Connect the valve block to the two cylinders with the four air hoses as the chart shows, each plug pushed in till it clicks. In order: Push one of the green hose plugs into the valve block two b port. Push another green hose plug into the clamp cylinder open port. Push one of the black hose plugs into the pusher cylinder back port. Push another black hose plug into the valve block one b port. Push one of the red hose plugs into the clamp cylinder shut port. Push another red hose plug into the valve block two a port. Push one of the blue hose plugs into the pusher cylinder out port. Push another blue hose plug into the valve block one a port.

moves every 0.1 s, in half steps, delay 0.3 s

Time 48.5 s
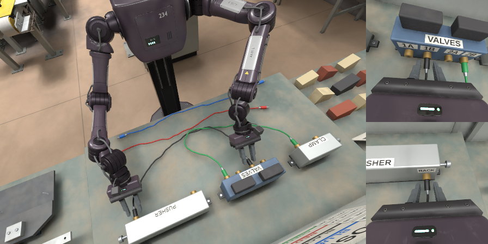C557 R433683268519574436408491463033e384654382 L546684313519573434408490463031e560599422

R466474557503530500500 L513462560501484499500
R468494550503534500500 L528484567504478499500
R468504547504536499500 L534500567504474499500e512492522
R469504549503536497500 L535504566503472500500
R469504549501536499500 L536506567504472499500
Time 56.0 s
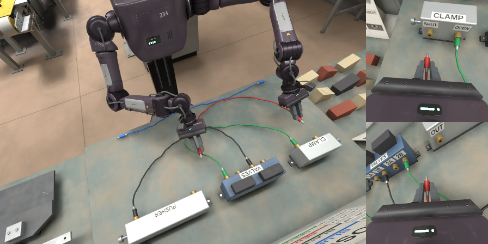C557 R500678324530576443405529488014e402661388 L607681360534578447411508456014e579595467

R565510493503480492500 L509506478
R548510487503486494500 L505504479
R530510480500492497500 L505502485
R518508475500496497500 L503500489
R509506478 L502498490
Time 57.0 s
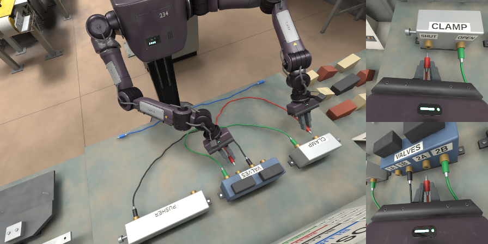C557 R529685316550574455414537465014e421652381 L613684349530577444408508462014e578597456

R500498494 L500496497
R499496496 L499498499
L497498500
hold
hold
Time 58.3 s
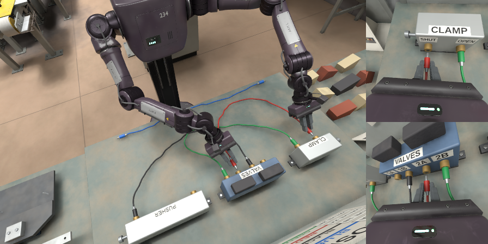C557 R530685313550574455414537465014e423650379 L614685347530577444408508462014e577598453

R496494493 L499496496
R499496487 L500496489
R500498486 L503496486
R502496487 L503498489
R502496487 L502498490
L502496490
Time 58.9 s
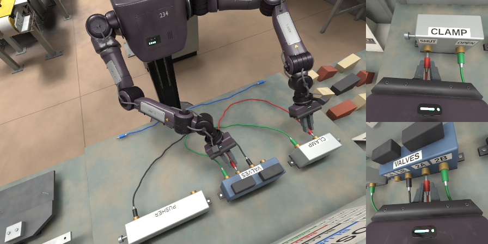C557 R530684311550574455414537465014e424649379 L614684346530577444408508462014e577598451

L502496493
hold
L500496494499500499500
hold
hold
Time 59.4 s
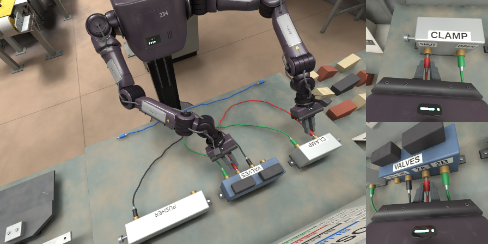C557 R530684309551574456414537465014e426647378 L615684344529578445408508463014e576598449

R503496483 L505498482
R505496473 L509496472
R506496472 L508496471
R508498471 L511494465
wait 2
R500496489 L503496489
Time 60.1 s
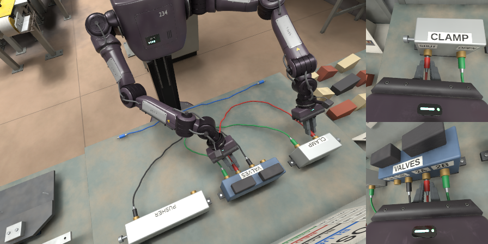C557 R531684308550575457414537464014e428644377 L616685343529579446408508463014e574599445

R496496498 L499496499
R493496504 L496496504
R491496505 L494496505
R491496505 L494496506
R491496505
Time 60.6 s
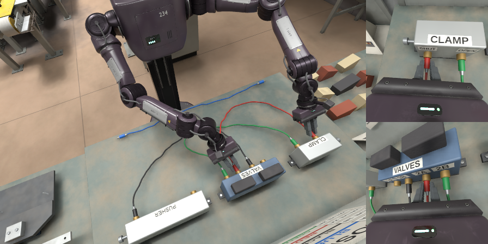C557 R531685307550575456414537465014e428645377 L616685342529578445408509463014e575599445

hold
hold
R491496503500500500510 L494496503500500500510
R493496501500500500513 L496496501500500500513
R494496500 L496496501
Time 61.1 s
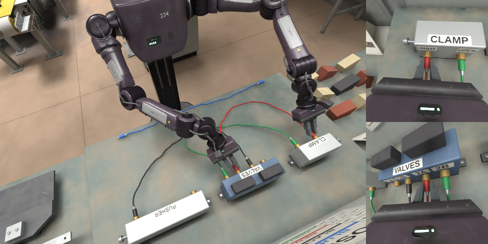C557 R531685307551574455414538465014e426646377 L616685342530577444408509463014e576598448

Re513498505
L496496501
hold
hold
R496494504500500500506 L497494503500500500505
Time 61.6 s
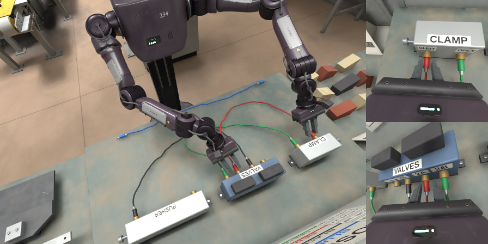C557 R531684307551574455414538465027e426646378 L616684342530578444408509463027e575599447

R491470517 L493472515e501482507
R487450527 L488454525e508478523
R488462519 L490462518e506500521
R494488508 Le503524509
Le503534500
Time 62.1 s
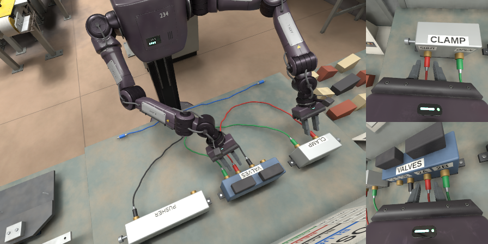C557 R530680309551574455414538465033e426647378 L615681344530578444408508462032e576597449

R499500499e507496499 L499502499e500536500
Re504490496 Le499536501
Le499532501
Le497532500
L496498501e496534496
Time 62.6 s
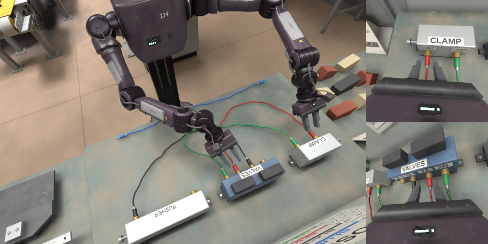C557 R530677310551574455414538465033e425649379 L615678345530578444408509462032e577601454

Le495536494
Le493538496
Le493534496
Le492534494
L494496500500502500500e490536493
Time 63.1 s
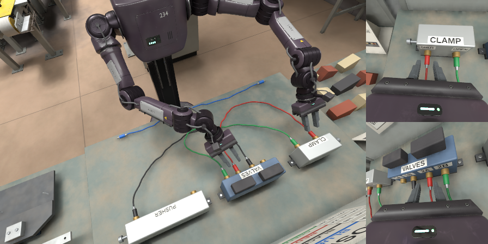C557 R529677310551574455414538465033e425648378 L615678345530578444408509462032e577610456

Le489536491
L497498500500500500500e486540491
Le485538490
Le485536490
Le483536488
